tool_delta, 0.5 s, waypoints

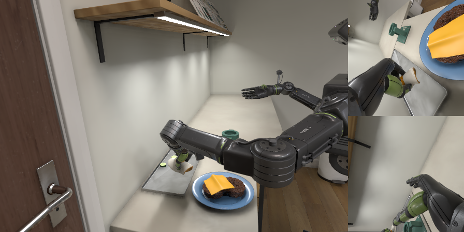R 439 264 1284, -80 -15 -58, -59 29 75, 96, tips 15 -12 123, 21 106 124, 4 106 125, -13 107 122, -28 104 102. L -2 435 755, -31 92 25, -63 0 -77, 1, tips 16 -35 123, 16 -58 124, 7 -44 67, -10 -42 60, -21 -41 54. Base. Camera 518, -2 30 96, 100 7 0

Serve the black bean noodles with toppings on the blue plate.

R500500500 L592477451524504558499t500498500i500502499m500499501r499500501l500500501
